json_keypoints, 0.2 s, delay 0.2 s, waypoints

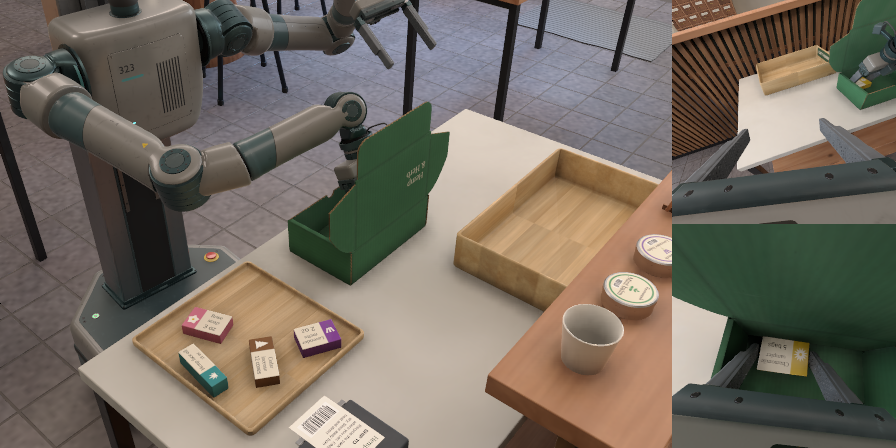R 711 182 24, 46 6 -88, 13 -99 0, 93. L 422 531 208, 82 0 -57, -5 -100 -7, 128. Base. Camera 1516 -673 927, -60 53 -61, 66 75 -1
{"right": {"points": [655.7, 174.6, 130.6, 703.8, 237.8, 24.3, 718.5, 125.6, 24.5]}, "left": {"points": [323.5, 531.1, 276.1, 418.3, 457.3, 202.4, 425.7, 604.8, 212.8]}, "base": [0.0, 0.0, 0.000]}

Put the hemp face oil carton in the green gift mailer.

{"right": {"points": [652.0, 157.9, 211.4, 700.1, 221.4, 105.3, 715.0, 109.2, 105.3]}, "left": {"points": [323.2, 531.2, 276.1, 418.1, 457.5, 202.4, 425.5, 604.9, 212.9]}, "base": [-0.6, 0.6, -0.001]}
